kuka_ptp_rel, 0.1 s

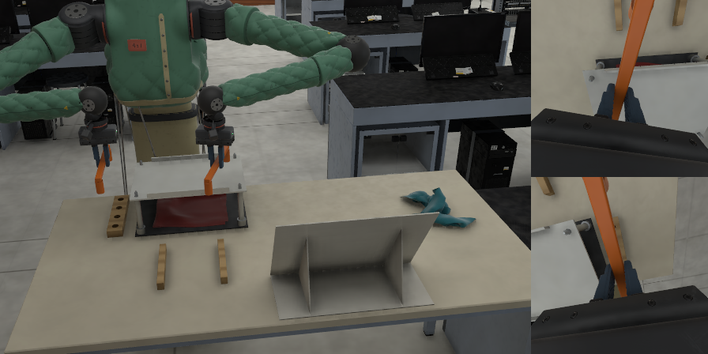R joints 62 52 -78 135 71 -95 81, 517 -158 237, 0 0 -100, 1 -100 0, 17. L joints 80 55 -95 128 77 -83 57, 590 201 239, 1 0 -100, -29 -96 0, 17. Torso joints 830. Base. Camera 2229 178 1029, -88 9 -46, 12 99 -2

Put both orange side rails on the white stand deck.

R: PTP_REL {A1 -0.02, A2 -1.83, A3 -0.37, A4 0.37, A5 -0.30, A6 -0.74, A7 2.05}
R: GRIP(0.0)
L: PTP_REL {A1 -0.21, A2 2.22, A3 -0.49, A4 2.52, A5 -0.82, A6 0.23, A7 4.62}
L: GRIP(0.2)
